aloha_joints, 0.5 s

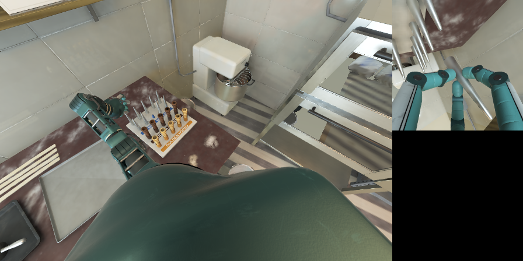R joints -20 50 60 -31 -105 12, 729 88 982, 79 -33 -52, 61 30 73, 14, tips 0 -13 150, 15 9 151, -14 8 152. Torso joints 656. Base. Camera 89 -32 1534, 44 -24 -86, -48 -88 0
[-0.349, 0.871, 1.051, -0.533, -1.825, 0.218, 0.09, 0.000, -0.013, 0.150, 0.015, 0.009, 0.151, -0.014, 0.008, 0.152, 0.656, 0.000, 0.000, 0.000]

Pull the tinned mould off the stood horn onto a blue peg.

[-0.225, 0.889, 1.064, -0.313, -1.931, 0.449, 0.00, 0.000, -0.013, 0.149, 0.009, 0.005, 0.148, -0.007, 0.004, 0.148, 0.656, 0.000, 0.000, 0.001]
